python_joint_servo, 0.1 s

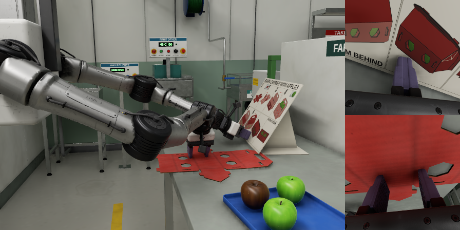R joints 60 5 -68 68 69 -76 -38, 576 79 871, -1 37 -93, -100 -3 0, 50. L joints 74 18 -102 41 17 -26 -92, 829 237 886, 89 7 -46, 8 -100 1, 0. Torso joints 344. Base. Camera 336 -967 1209, 14 97 -18, 99 -14 -2
right.servo_j([1.052, 0.089, -1.194, 1.182, 1.199, -1.331, -0.655])
right.gripper.move(0.050)
left.servo_j([1.283, 0.311, -1.786, 0.713, 0.305, -0.460, -1.605])
left.gripper.move(0.000)
torso.move(0.344)
base.move(0.000, 0.000, 0.000)

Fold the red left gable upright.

right.servo_j([1.034, 0.088, -1.201, 1.177, 1.191, -1.314, -0.655])
left.servo_j([1.280, 0.302, -1.786, 0.682, 0.304, -0.447, -1.608])
torso.move(0.343)
base.move(0.000, 0.000, -0.001)
